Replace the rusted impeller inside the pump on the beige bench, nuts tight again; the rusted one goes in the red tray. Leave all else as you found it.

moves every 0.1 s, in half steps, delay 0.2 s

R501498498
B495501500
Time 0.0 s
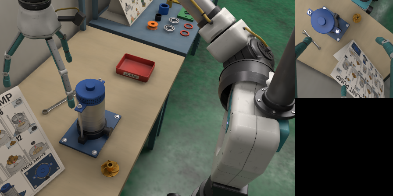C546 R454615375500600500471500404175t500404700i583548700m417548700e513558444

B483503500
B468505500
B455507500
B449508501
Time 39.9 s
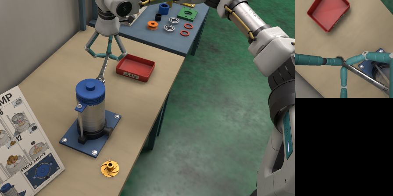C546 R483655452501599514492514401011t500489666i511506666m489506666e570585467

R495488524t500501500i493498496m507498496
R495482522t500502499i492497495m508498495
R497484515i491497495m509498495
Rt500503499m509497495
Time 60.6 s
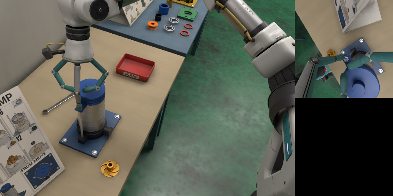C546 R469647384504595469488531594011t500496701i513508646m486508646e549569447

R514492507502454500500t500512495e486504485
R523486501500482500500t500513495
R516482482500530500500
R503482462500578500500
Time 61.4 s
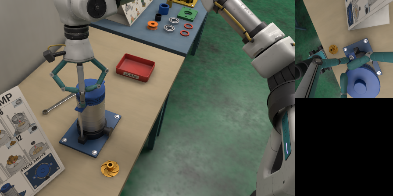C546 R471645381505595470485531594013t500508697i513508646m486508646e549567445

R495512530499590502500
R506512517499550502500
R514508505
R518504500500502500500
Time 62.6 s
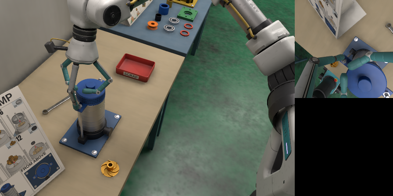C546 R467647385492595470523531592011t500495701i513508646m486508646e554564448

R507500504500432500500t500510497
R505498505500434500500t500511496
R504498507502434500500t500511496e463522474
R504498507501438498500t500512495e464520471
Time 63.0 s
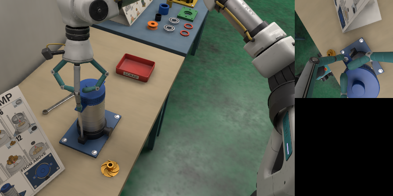C546 R469647384504595469488531594011t500495701i513508646m486508646e549568447

R514492505502454500500t500513495e484508485
R523486501500480500500t500513495
R519480483500530500500
R504480464500578500500e530466513
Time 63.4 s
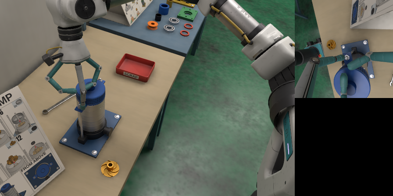C546 R471647385514595472457531585009t500499700i513508646m486508646e545571443

R479486462500610500500t500495502e530454505
R462492478500624500500t500492503
R465502508500628500500t500492503
R479508532498624500500
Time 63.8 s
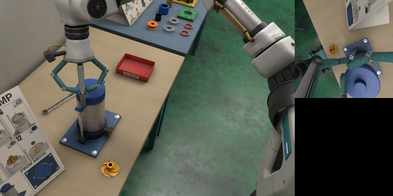C546 R471645382505595470485531594014t500508696i513508646m486508646e549566445

R495508532498590500500e540466513
hold
hold
hold
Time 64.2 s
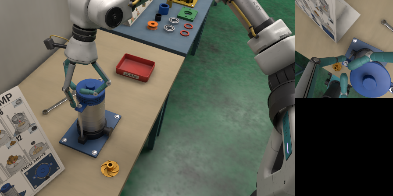C546 R465646385485595473547531583008t500500699i513508646m486508646e556559447

hold
R501498498
R501500498
R503506497
R510508498
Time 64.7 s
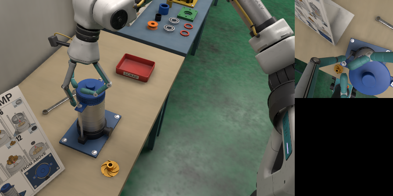C546 R465646386483595474554531578008t500500699i513508646m486508646e557557447

R518506498
R519500495500490500500
R513498495500470500500
R509498494500450500500
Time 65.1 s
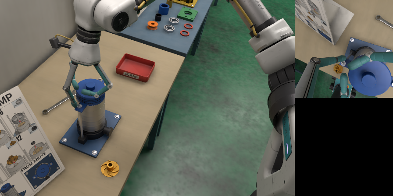C546 R466647386483595474554531579008t500500700i513508646m486508646e557558447

R508498492500440500500t500503499
R510498491500436500500e473534498
R511498493500434500500t500505498
R511498495502434500500t500507498
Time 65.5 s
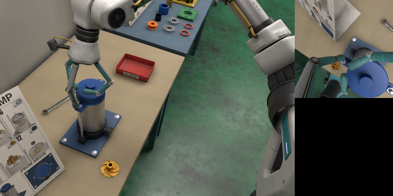C546 R467647385489595471531531590011t500496701i513508646m486508646e555563448

R508498500500434498500t500508497
R507498503500434498500t500509497
R505500505500434498500t500510496
R503498505500434500500t500511496e466524477
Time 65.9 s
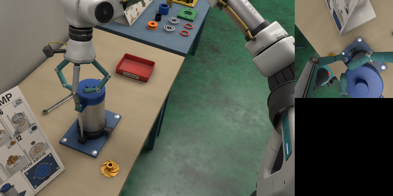C546 R469647384499595469501531595011t500495701i513508646m486508646e551566447

R502498508502434500500t500512496
R508494506502444500500t500512496
R520488506t500512495
R521482493500506502500t500512495
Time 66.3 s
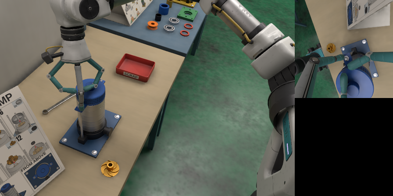C546 R470647384511595471467531589011t500496701i513508646m486508646e546570444

R512480472500556502500e531472517
R493482461500594500500t500499500e533458511
R468488469500618500500t500493503e529452501
R460496495500626500500t500492503e534454504
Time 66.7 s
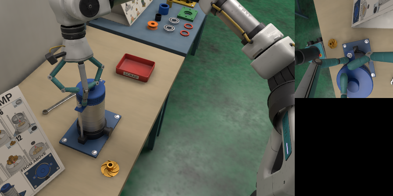C546 R472645383510595471470531590014t500509696i513508646m486508646e548567445

R471506523500630500500e546452512
R487510534498608500500t500497501e547460516
R502512524499570502500
R511510510
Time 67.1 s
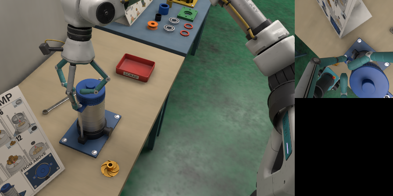C546 R466645382492595471528530591009t500501699i513508646m486508646e553561445

R516506500
R518502498500492500500
R514498497500470500500
R509498494500450500500
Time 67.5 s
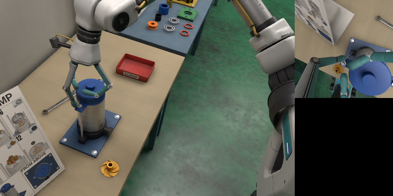C546 R466647386482595474554531578008t500500699i513508646m486508646e558557447

R508500492500438498500t500503499
R508498492500434498500t500505499e469538497
R511498493500434498500t500506498
R509498496502434500500t500508498
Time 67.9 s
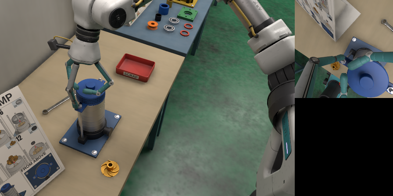C546 R467647385488595471535531588011t500496701i513508646m486508646e556561448

R510500500502434500500t500509497
R509500502500432500500
R507500504500432498500t500510496
R504498507500432498500t500511495e463526476
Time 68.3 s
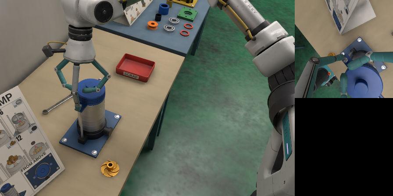C546 R468647384499595469501531595011t500495702i513508646m486508646e551566447

R502498508502434500500t500512495
R508494506500446500500t500512495
R520488506500466500500t500512495
R521482493500504500500t500512495
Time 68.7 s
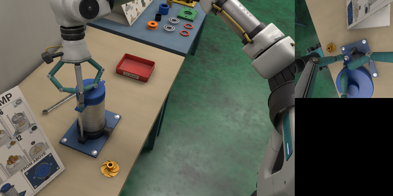C546 R470647384511595471466531589011t500496701i513508646m486508646e546570444

R512480471500554500500e530470513
R493484461502596500500t500499501
R468488469500618500500t500493503
R460496495500628500500t500492504e534454504
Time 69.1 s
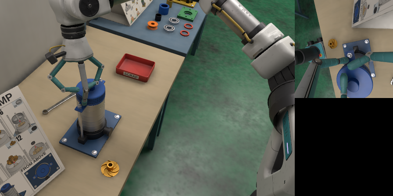C546 R472645383510595471470531590014t500509696i513508646m486508646e548566445

R471506523498630500500t500494502e545450510
R487508534498608500500
R500506525499568502500
hold
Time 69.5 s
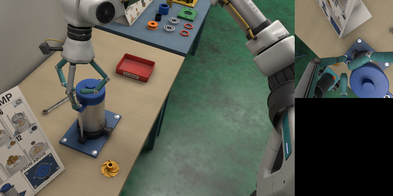C546 R466645382491595471528530591009t500501699i513508646m486508646e553560445

hold
hold
hold
R503502497
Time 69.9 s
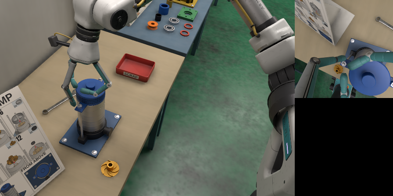C546 R465646386482595474553531579008t500500699i513508646m486508646e557556446

R507506496
R514506497
R520502497500498500500
R516498496500480500500
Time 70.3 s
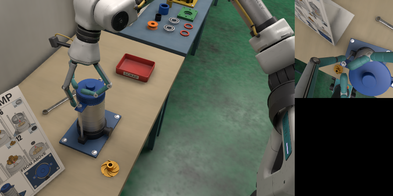C546 R465647386482595474553531579008t500500699i513508646m486508646e557556446

R511498495500460498500
R508498492501444498500
R508498492501438498500t500504499e471538501
R511498493500434500500t500505499e470534497
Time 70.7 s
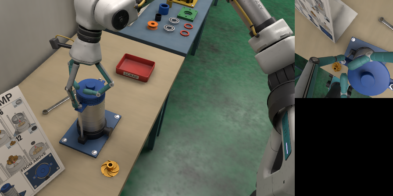C546 R467647386486595472543531585010t500497701i513508646m486508646e558558448

R509500496500434500500t500507498
R510500498500434498500t500508497
R508500500500434498500t500509497
R507500503500434498500t500510496
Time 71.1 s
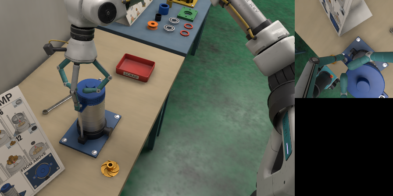C546 R468647384496595469510531595011t500495702i513508646m486508646e553563447

R506500507500434500500t500510496
R502498508500434500500t500511496e463522474
R502498508502436500500t500512496e467520473
R514492507502454500500e480512486
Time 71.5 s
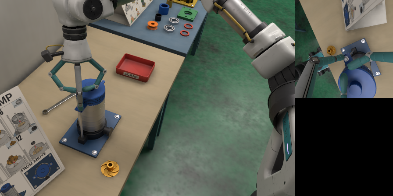C546 R470647384508595470475531592011t500496701i513508646m486508646e548568445

R523486501502482500500t500512495e505498503
R517480484500532500500t500511495e524478513
R504480464500578500500t500506497
R479486462500610500500t500495502
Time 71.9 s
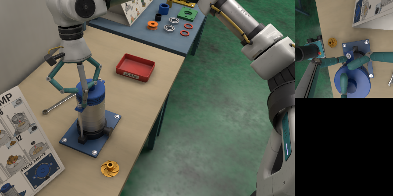C546 R472646385515595473456531584013t500507697i513508646m486508646e545570443

R460492481500624500500t500492504e531454503
R465502510500628500500t500492503e541450507
R481510531499622502500e550448511
R497512530499588502500e542464513
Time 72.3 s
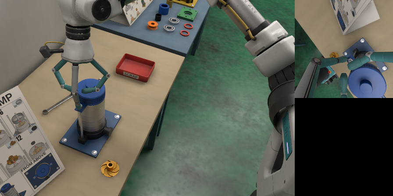C546 R467644381497595470511530595010t500503699i513508646m486508646e550563444

R506510517499550502500e525484510
R514506505e514494509
R518504500500504500500e509504510
R516500496502480500500e500514510
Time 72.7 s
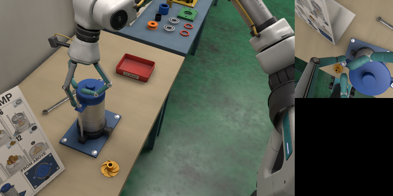C546 R465646386483595474553531579008t500500699i513508646m486508646e557556446

R511500495502460500500e488528509
R508500492500444498500e477540507
R508498492500436498500e472540503
R510500491500434498500t500504499
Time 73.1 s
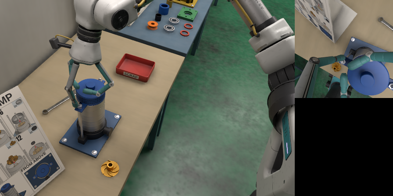C546 R467647386487595472540531586010t500497700i513508646m486508646e557558447

R511500493500432500500t500506499
R512500497500432500500t500507498
R510500500500432498500t500509497
R507500503501434498500
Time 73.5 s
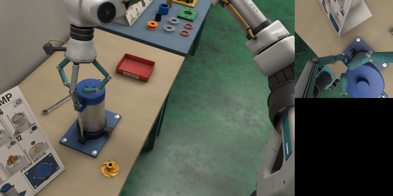C546 R468647384496595469510531595011t500495702i513508646m486508646e553563447

R505498505502434500500t500510496
R504498507500434500500t500511496e461526476
R504498507500436500500t500512495e465522475
R514492507500454500500t500512495e483510488
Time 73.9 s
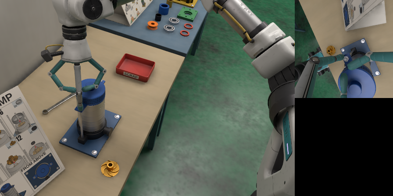C546 R470647384508595470475531592011t500496701i513508646m486508646e548568445

R523486501500480500500t500513495
R519480483500530500500
R504480464500578500500e529464512
R479486462500610500500t500495502e532454505
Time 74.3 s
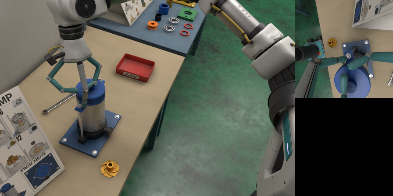C546 R472646385514595472456531584013t500507697i513508646m486508646e545570443

R462492478500624500500t500492503e531452501
R465500510500628500500t500492503e540450505
R481508531500624500500e548452511
R495508532498590500500e540464511
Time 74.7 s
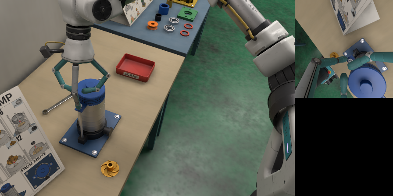C546 R467644381494595470519530593009t500502699i513508646m486508646e552560444

hold
hold
hold
hold
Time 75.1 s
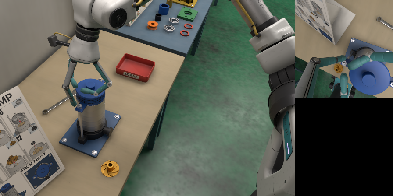C546 R465646386483595474553531579008t500500700i513508646m486508646e557556445

hold
R503502497
R505506497
R514506497
R520502497500498500500
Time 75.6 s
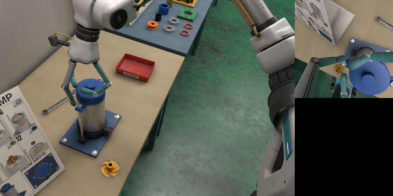C546 R465646386483595474554531578008t500500700i513508646m486508646e557555445

R518498496500480500500
R511498495502460500500
R508500492502444500500
R508498492500438500500t500504498
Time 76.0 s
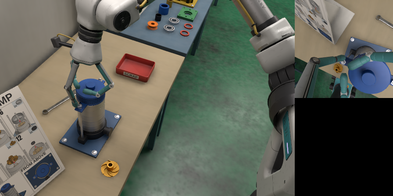C546 R467647386484595473549531581010t500497701i513508646m486508646e558557447

R510498491500436500500t500505498e471540501
R509498496500434498500t500507498e470534493
R508498498500434498500t500509497
R506498501500434498500t500510497
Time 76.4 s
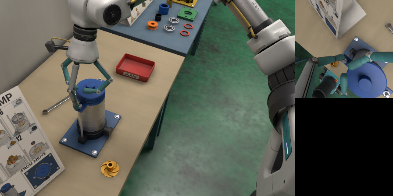C546 R467647385492595470523531592012t500495701i513508646m486508646e555562448

R507500503500434500500t500511496
R505498505500436500500t500511496
R504500507502436500500t500512496
R504498507502438500500t500512495e465522475
